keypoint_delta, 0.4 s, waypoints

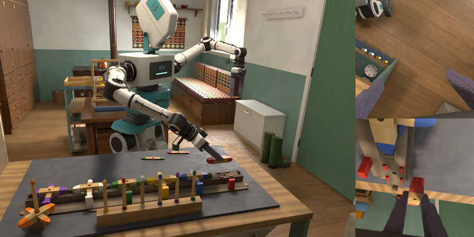R 195 520 1073, 72 67 20, -27 -1 96, 25. L 396 371 1726, 0 100 0, 58 0 81, 128. Base. Camera 630, 1 31 95, 100 -3 0

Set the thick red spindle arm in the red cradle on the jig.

R504502496495500522508500474 L500500500
